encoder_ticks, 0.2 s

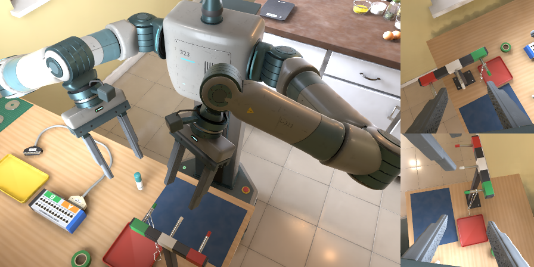R joints 96 26 -59 107 -83 97 18, 563 -18 487, 17 37 -91, 91 -41 0, 72. L joints 105 39 -69 116 93 -98 -126, 577 141 487, 38 -16 -91, -40 -92 0, 71. Torso joints 780. Camera 875 309 1091, -59 -25 -77, -39 92 0
3138,2341,1372,3261,1107,3149,2252,72,3238,2494,1258,3365,3109,938,618,71,780

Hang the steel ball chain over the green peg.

3151,2377,1396,3310,1155,3168,2282,77,3256,2524,1279,3403,3148,921,636,77,780
